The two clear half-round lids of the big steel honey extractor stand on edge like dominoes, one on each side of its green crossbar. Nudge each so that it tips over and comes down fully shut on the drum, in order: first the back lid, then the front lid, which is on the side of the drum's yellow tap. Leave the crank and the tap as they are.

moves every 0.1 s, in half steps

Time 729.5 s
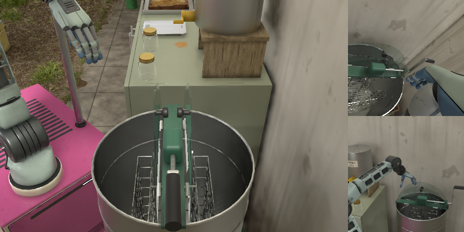C538 R448590425500600500570500429081t513490603i518589604m503590605r489590602l476588586e348583495

R499498502
R513502500500494500500
R535510497500486500500
R556516495500478500500
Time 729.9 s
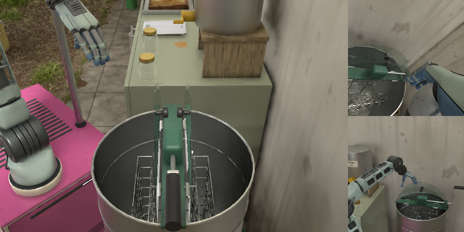C538 R454592424500600500575500434081t513490603i518589604m503590605r489590602l476588586e350583492

R568520496500470500500
R567518498500466500500
R564518498501464498500
R560516500501464498500
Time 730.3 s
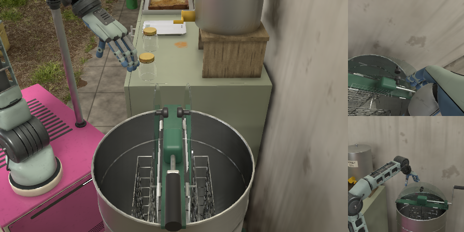C538 R468596423500600500589500455081t513490603i518589604m503590605r489590602l476588586e357580483

R562518502500464500500
R559516502498464499500
R559512502500464497500
R565510504501464498500
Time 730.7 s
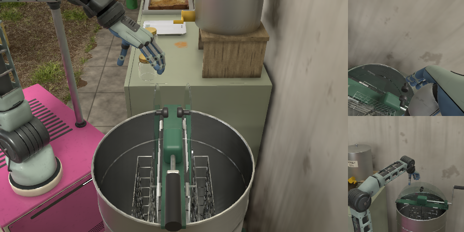C538 R482599423500600500598500481081t513490603i518589604m503590605r489590602l476588586e365579474

R570510503500464500500
R569510502500470500500
R564510498501480498500
R567522498501490498500
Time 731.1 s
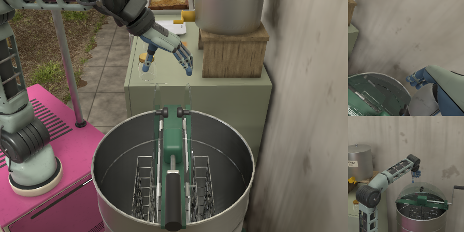C538 R497602423500600500600500501081t513490603i518589604m503590605r489590602l476588586e379579465

R574538496500496500500
R566556495
R550570498
R543566503
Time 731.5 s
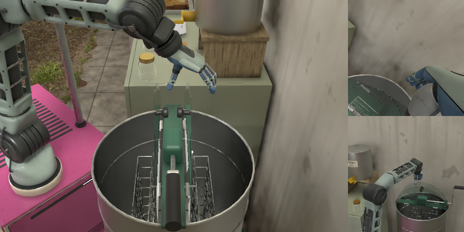C538 R511616421500600500600500502081t513490603i518589604m503590605r489590602l476588586e389580459

R549548505
R565530504
R586520503
R598522504
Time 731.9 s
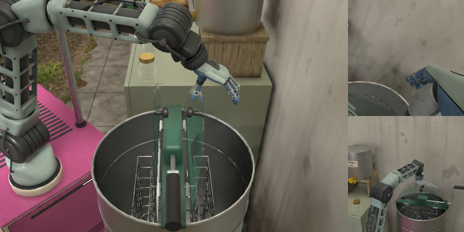C538 R527622422500600500600500502081t513489603i518589604m503590605r489590602l476588586e401583454

R596534505
R589548505
R580560503
R562560504
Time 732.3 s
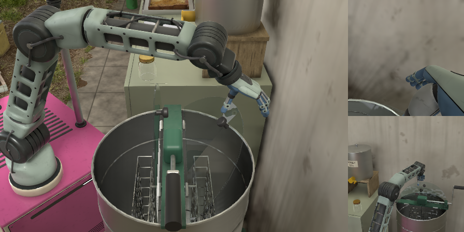C538 R546634422500600500600500502081t512489603i518589604m503590605r489590602l476588586e419591449

R543552503
R513518502
R482478501
R447446500
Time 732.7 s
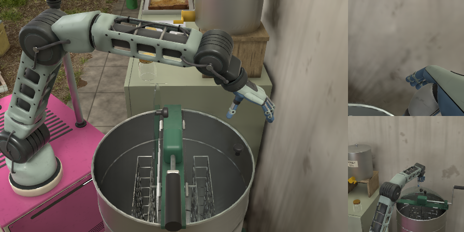C538 R547636422500600500600500502081t513489603i518589604m503590605r489590602l476588586e422592448

R424434498
R408436498
R400448499
R393460499
